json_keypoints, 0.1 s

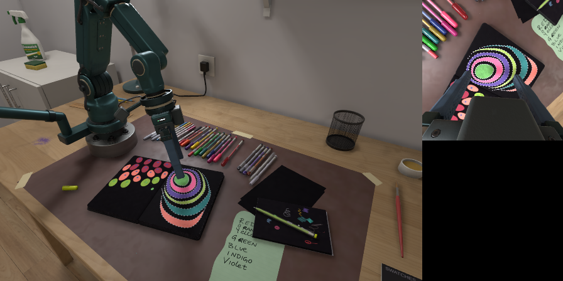R 305 -23 73, 25 0 -97, 67 -72 17, 80. Camera 626 -341 434, -48 68 -56, 82 57 -2
{"arm": {"points": [275.0, -22.9, 188.6, 272.0, 13.3, 63.8, 338.8, -59.1, 81.3]}}

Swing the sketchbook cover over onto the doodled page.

{"arm": {"points": [248.2, -26.7, 165.3, 227.6, 5.5, 41.1, 301.9, -60.6, 51.9]}}
